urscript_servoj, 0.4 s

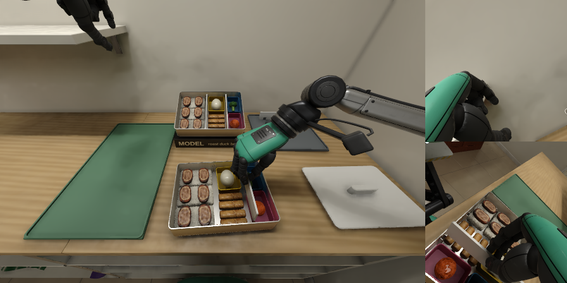R joints 94 62 -79 124 120 -68 -44, 351 -86 102, -3 4 -100, -22 97 4, 0, tips 16 37 124, 23 54 126, 7 51 125, -10 42 58, -22 42 52. L joints 132 69 -87 124 57 -71 60, 534 218 365, 59 1 -81, -81 0 -59, 26, tips 15 -19 125, 15 -75 125, 7 -43 74, -10 -41 66, -21 -39 60. Torso joints 223. Base. Head 0 34. Camera 154 0 399, 74 -1 -67, -1 -100 0
servoj([1.6425, 1.0803, -1.3859, 2.1622, 2.0883, -1.1876, -0.7730]) # right
rq_move(254) # right
set_thumb([0.016, 0.037, 0.124]) # right
set_index([0.023, 0.054, 0.126]) # right
set_middle([0.007, 0.051, 0.125]) # right
set_ring([-0.010, 0.042, 0.058]) # right
set_little([-0.022, 0.042, 0.052]) # right
servoj([2.2965, 1.1957, -1.5217, 2.1564, 0.9967, -1.2347, 1.0530]) # left
rq_move(187) # left
set_thumb([0.015, -0.019, 0.125]) # left
set_index([0.015, -0.075, 0.125]) # left
set_middle([0.007, -0.043, 0.074]) # left
set_ring([-0.010, -0.041, 0.066]) # left
set_little([-0.021, -0.039, 0.060]) # left
set_torso([0.223])
set_base([0.000, 0.000, 0.0000])
set_head([-0.0061, 0.5908])

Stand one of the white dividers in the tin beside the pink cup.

servoj([1.6299, 1.0731, -1.3893, 2.1510, 2.0879, -1.1931, -0.7972]) # right
rq_move(255) # right
set_thumb([0.015, 0.045, 0.122]) # right
set_index([0.024, 0.053, 0.125]) # right
set_middle([0.006, 0.047, 0.124]) # right
set_little([-0.021, 0.041, 0.053]) # right
rq_move(186) # left
set_thumb([0.015, -0.018, 0.125]) # left
set_index([0.015, -0.074, 0.125]) # left
set_ring([-0.010, -0.041, 0.065]) # left
set_base([0.000, 0.000, -0.0003])
set_head([-0.0048, 0.5896])
